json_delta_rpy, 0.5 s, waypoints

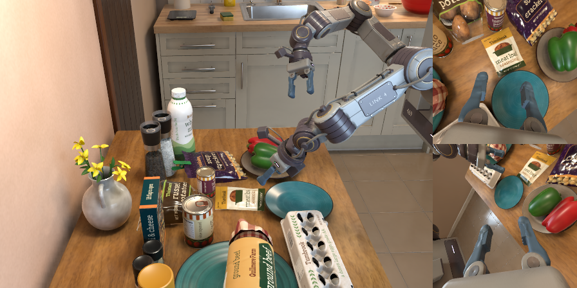R 415 -96 251, 7 72 -69, 78 -48 -41, 45. L 528 156 128, 39 -37 -84, -70 -72 -1, 56. Base. Camera 663 1025 725, 0 -87 -50, -100 1 -2

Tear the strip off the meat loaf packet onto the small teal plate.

{"right": {"position": {"x": 17.9, "y": 22.2, "z": 4.3}, "rotation": {"roll": -3.9, "pitch": 10.7, "yaw": -16.0}}, "left": {"position": {"x": 78.0, "y": -58.5, "z": -65.6}, "rotation": {"roll": 1.2, "pitch": 2.2, "yaw": 16.0}}}
